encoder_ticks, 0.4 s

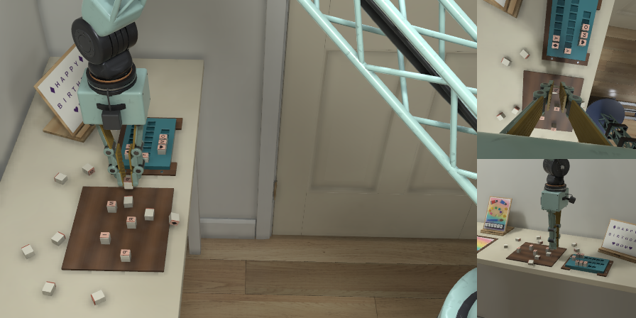R joints 40 54 99 1 28 -131, 645 -509 74, -1 2 -100, -100 0 1, 17. Torso joints 244. Base. Camera 406 424 1035, 1 -71 -70, -100 -2 1
2501,2667,3174,2062,2365,558,17,244,0,0,2048

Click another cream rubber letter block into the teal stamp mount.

2551,2710,3046,2048,2439,521,9,244,0,0,2048
